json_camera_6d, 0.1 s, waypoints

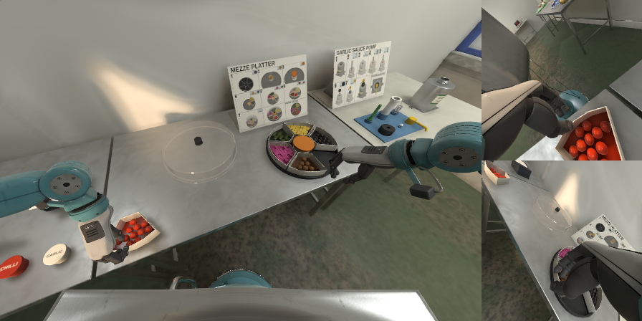R 291 46 466, 0 62 78, -68 -57 46, 16, tips 15 31 124, 23 62 126, 7 62 125. L -325 226 435, -6 52 85, -40 -80 45, 16, tips 15 -31 124, 23 -63 125, 7 -62 125. Base. Head 0 52. Camera 566, 0 -62 -78
{"right": {"position": [0.291, 0.046, 0.466], "rotation": [-0.734, 0.533, -0.421, -0.679, -0.573, 0.459], "gripper": 0.016, "thumb": [0.015, 0.031, 0.124], "index": [0.023, 0.062, 0.126], "middle": [0.007, 0.062, 0.125]}, "left": {"position": [-0.325, 0.226, 0.435], "rotation": [-0.913, 0.318, -0.256, -0.404, -0.795, 0.452], "gripper": 0.016, "thumb": [0.015, -0.031, 0.124], "index": [0.023, -0.063, 0.125], "middle": [0.007, -0.062, 0.125]}, "base": [0.000, 0.000, 0.000], "head": [0.000, 0.901]}

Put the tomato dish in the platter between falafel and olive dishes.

{"right": {"position": [0.291, 0.046, 0.466], "rotation": [-0.735, 0.535, -0.416, -0.678, -0.573, 0.460], "gripper": 0.016, "thumb": [0.015, 0.030, 0.124], "index": [0.023, 0.062, 0.126], "middle": [0.007, 0.062, 0.125]}, "left": {"position": [-0.325, 0.229, 0.440], "rotation": [-0.911, 0.320, -0.259, -0.407, -0.796, 0.449], "gripper": 0.016, "thumb": [0.015, -0.031, 0.124], "index": [0.023, -0.063, 0.125], "middle": [0.007, -0.062, 0.125]}, "base": [0.000, 0.000, 0.000], "head": [0.001, 0.901]}
